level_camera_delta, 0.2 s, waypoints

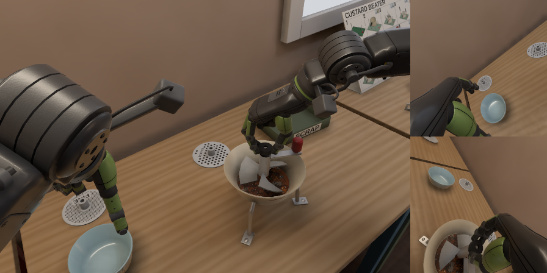R 96 393 445, 0 100 1, -94 -1 34, 19, tips 17 30 124, 25 63 126, 6 65 125, -10 41 57, -22 41 51. L -164 308 263, 0 100 0, 55 0 -83, 96, tips 15 12 123, 23 -106 124, 6 -106 125, -10 -40 66, -21 -39 60. Base. Camera 590, -5 62 78, 100 7 0

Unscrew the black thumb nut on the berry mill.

R502500501499485501485t501529488i497483494m500484494r500500500l500500500 L500500500500500500500t500500500i500500500m500500500r500500500l500500500 B500500500
